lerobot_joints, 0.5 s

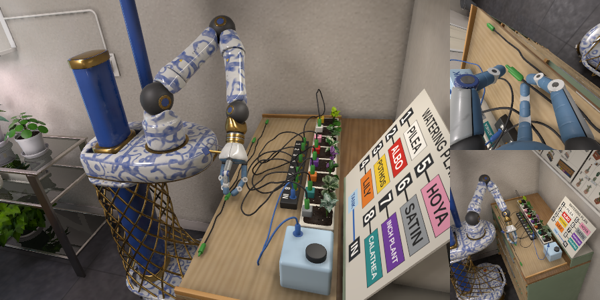R joints -58 57 -62 143 38 11 -119, 339 -157 54, 1 -66 -75, -1 75 -66, 28, tips 0 -45 147, 10 5 147, -9 5 147. Torso joints 582. Base. Camera 622 -910 661, -31 81 -50, 95 29 -11
{"j1.pos": -58.2, "j2.pos": 57.1, "j3.pos": -61.7, "j4.pos": 142.7, "j5.pos": 37.9, "j6.pos": 11.4, "j7.pos": -119.1, "grip.pos": 20, "thumb_x.pos": 0.0, "thumb_y.pos": -45.1, "thumb_z.pos": 146.9, "index_x.pos": 9.6, "index_y.pos": 5.4, "index_z.pos": 147.1, "middle_x.pos": -9.2, "middle_y.pos": 5.2, "middle_z.pos": 147.3, "t1.pos": 582.5, "forward.pos": 0.0, "left.pos": 0.0, "turn_left.pos": 0.0}

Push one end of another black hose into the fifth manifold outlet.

{"j1.pos": -66.4, "j2.pos": 67.3, "j3.pos": -63.7, "j4.pos": 141.9, "j5.pos": 39.0, "j6.pos": 14.9, "j7.pos": -112.4, "grip.pos": 19, "thumb_x.pos": 0.0, "thumb_y.pos": -44.7, "thumb_z.pos": 146.4, "index_x.pos": 8.6, "index_y.pos": 4.8, "index_z.pos": 146.8, "middle_x.pos": -9.1, "middle_y.pos": 4.7, "middle_z.pos": 146.9, "t1.pos": 582.5, "forward.pos": 0.0, "left.pos": 0.0, "turn_left.pos": 0.0}
